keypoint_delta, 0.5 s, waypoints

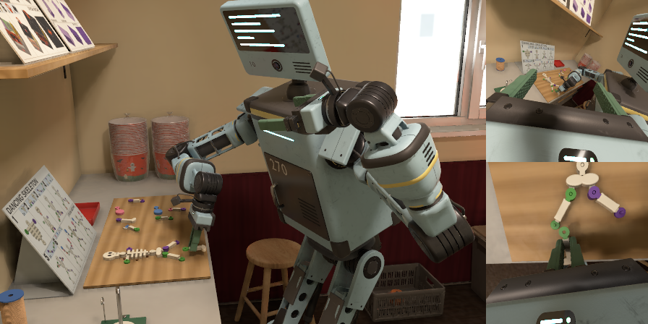R -168 663 1410, -26 96 -8, -30 0 96, 13. L 79 174 1000, -70 16 70, 65 -27 71, 110. Base. Camera 1528, 0 27 96, 100 2 0

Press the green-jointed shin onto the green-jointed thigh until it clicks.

R492504480496500512504500488 L501500500499499500499500500 B500500500
